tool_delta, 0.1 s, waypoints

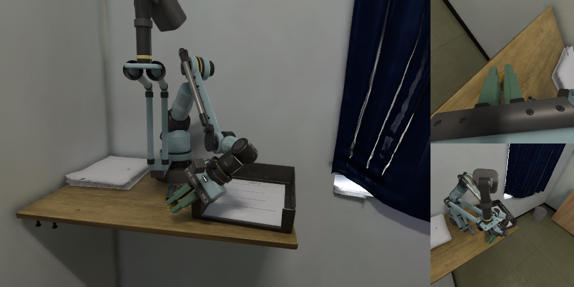R -89 299 630, -75 66 6, -56 -69 46, 11. Camera 360, 1 22 97, 100 -3 0

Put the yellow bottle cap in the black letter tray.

R499502498500500500489
